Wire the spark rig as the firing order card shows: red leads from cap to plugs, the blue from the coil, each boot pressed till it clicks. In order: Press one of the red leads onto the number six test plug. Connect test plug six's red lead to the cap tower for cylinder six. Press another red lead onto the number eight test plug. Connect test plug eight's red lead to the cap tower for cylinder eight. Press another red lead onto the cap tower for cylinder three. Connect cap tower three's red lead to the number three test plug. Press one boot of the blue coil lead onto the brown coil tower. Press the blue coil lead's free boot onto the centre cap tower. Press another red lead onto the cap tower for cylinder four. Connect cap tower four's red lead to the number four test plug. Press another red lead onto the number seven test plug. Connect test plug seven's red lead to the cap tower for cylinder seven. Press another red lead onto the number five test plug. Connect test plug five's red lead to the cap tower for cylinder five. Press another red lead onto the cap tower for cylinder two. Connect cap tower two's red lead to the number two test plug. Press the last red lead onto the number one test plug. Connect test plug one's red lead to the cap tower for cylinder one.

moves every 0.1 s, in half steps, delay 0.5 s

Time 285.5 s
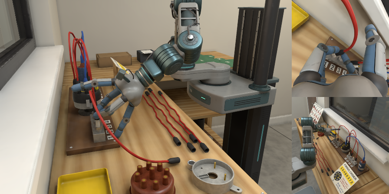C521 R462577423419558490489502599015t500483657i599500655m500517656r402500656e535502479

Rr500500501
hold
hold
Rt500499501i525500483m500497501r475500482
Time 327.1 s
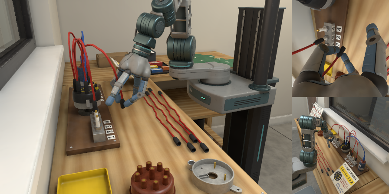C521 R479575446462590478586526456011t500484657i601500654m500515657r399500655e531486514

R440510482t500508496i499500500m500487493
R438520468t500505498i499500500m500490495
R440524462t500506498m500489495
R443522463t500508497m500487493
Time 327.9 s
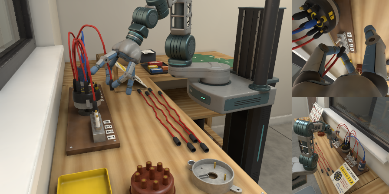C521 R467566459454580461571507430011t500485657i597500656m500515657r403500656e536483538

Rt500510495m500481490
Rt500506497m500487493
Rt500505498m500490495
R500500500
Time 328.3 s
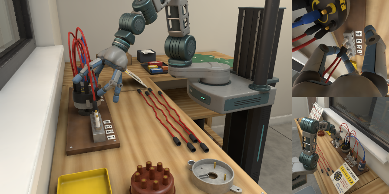C521 R456570452454580461571507430010t500486656i597500656m500515658r403500656e528485526

hold
R500502500
R500508500
R498512501
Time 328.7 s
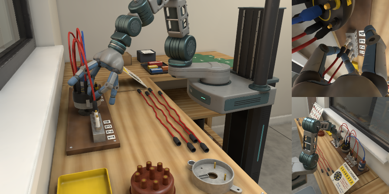C521 R453571450454580461571508430010t500486657i597500656m500515658r403500656e526486523

R498512501
R501512502
R501510502
R500508500
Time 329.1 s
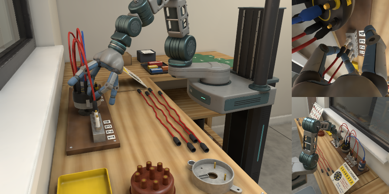C521 R453571450454580461571508430011t500485657i597500656m500515658r403500656e526486523

R500508500
hold
hold
Rt500506497m500488494
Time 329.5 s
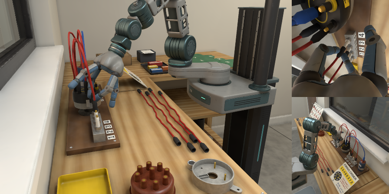C521 R453574450454580461571508430011t500485657i597500656m500515658r403500656e525486523

hold
Rt500508496m500486493
R500508500t500514492i504500498m500477486r496500498
R500516500t500522487m500466476
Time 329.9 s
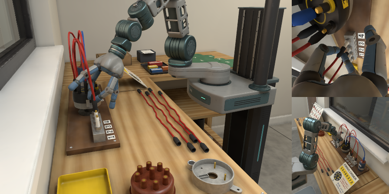C521 R453575450454580461571508430011t500485657i597500656m500515658r403500656e524487522

R500522500t500527481i502500499m500458466r498500499
R500524500t500528480i499500500m500457463
R501528502t500527481i498500501m500457464r502500501
R501532502
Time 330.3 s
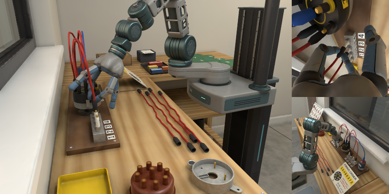C521 R453575450454580461571508430010t500486657i597500656m500515658r403500656e524487522

R501536502
R501536502
R500534500
hold
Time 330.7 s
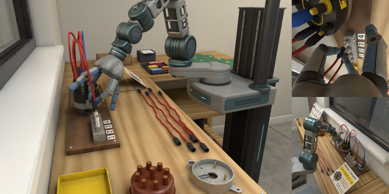C521 R453577450453579460571508430008t500488655i599500655m500514657r400500654e524487521

R500530500
hold
hold
R500516500502500499500
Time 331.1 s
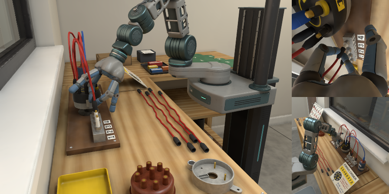C521 R453578450452578460571507430008t500488655i598500655m500514657r401500655e523487521

R500504500500502500500t500526482m500458465
R500502500t500519488i506500497m500467475r494500497
R499502498500500500500t500505497i518500490m500487492r485500491
Rt500494502i517500490m500504500r480500488
Rt500493503i516500489m500506501r483500488
Rt500493503m500506501r484500487
Rt500496501i507500494r487500488
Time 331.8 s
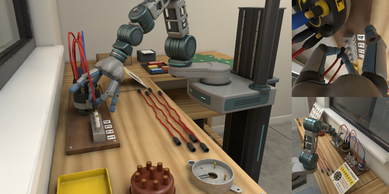C521 R453578450452578460571507430008t500488655i598500655m500514657r402500655e524487521

Rt500499500i505500495m500501500r490500490
hold
Rt500501500
Rr500500499
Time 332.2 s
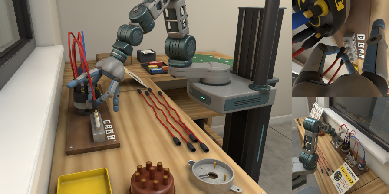C521 R453578450452578460571507430016t500482657i616500645m500517657r383500644e524487521

R502498504r501500501
R514494515r502500502
R530490530r501500501
R551490551r502500502
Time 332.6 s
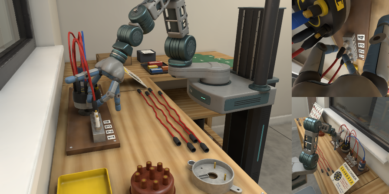C521 R453578450452578460571507430023t500479658i623500639m500521658r371500633e524487521

R568492567500500500500r503500503
R579494577e552488590
R584496578r502500502e547494599
R591494565r502500502e541498596
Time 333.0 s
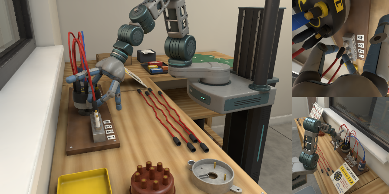C521 R454578451452578460571507430022t500480658i624500639m500521658r372500634e525486522

R597490545501500497500t500504500m500496500r501500501e531500583
R599486517506510488500t500509496i499500501m500488495r502500502e513500551
R596482496509522482500t500503500i501500499m500497500r499500500
R590482484512536479500t500509495i499500501m500486493r503500502
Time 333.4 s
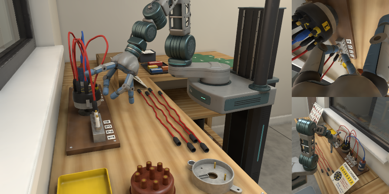C521 R468576464451577460571508430022t500480658i624500639m500521658r375500637e534483537

R585484479514546478500t500499501i501500499m500501501r499500499
R581484479511554481500t500497501m500504502r499500499
R580484482507558486500t500495503
R583484489501554488500
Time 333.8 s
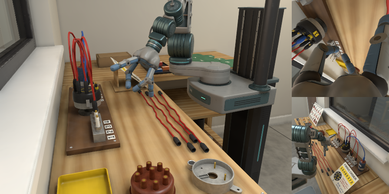C521 R488574474452579462569506428013t500484657i623500639m500516657r377500638e541483554

R580488501495548489500
R539498535489548490500
R491510569484550494500
R463514584484554494500
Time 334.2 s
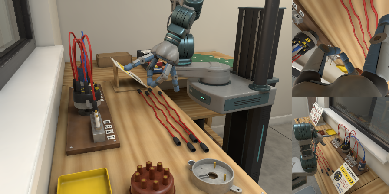C521 R504571472456587479549504413004t500488656i624500639m500510654r377500639e538483545

R458514580487558491500
R461514572489560490500
R462512569491560491500e522498541
R462510565493558490500
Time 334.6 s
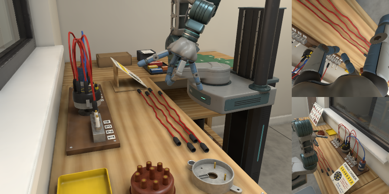C521 R520568473459591494508498400013t500484658i624500638m500516657r376500638e538483539

R465510561492558488500
R464512559492558488500
R465514561494560487500
R467520560493558486500
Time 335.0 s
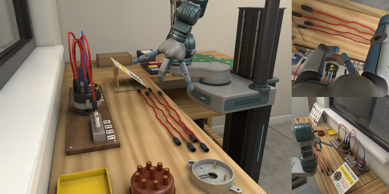C521 R512571490462593501467487407013t500484658i624500638m500516657r376500638e537483552

R465532557490554485500
R473550546488544484500
R483564530486534480500
R491552513488522484500
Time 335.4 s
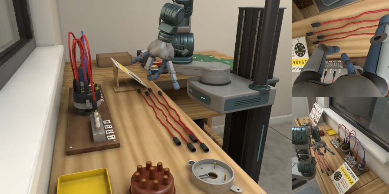C521 R504574504473596510429487431013t500484658i624500638m500516657r376500638e542483558

R495530504490514489500
hold
R500502500497502499500
hold
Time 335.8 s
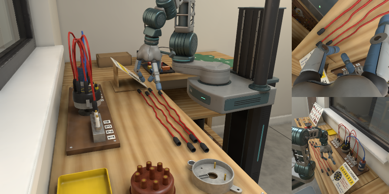C521 R498581516488599511407493464013t500484658i624500638m500516657r376500638e544483558

hold
R502512495500498500500
R501526488
R500534482502498499500
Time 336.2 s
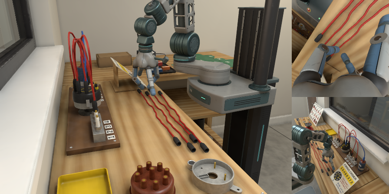C521 R497589517498600505403500476013t500484658i624500638m500516657r376500638e541483556

R499538485
R500536491
R500530496
R502524499
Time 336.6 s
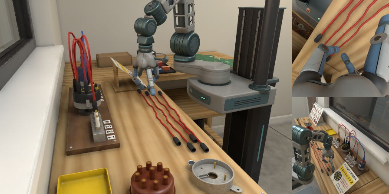C521 R497590517498600505403499476013t500484658i624500638m500516657r376500638e540484556

R500518500
R500508500
hold
Rt500505500m500496500
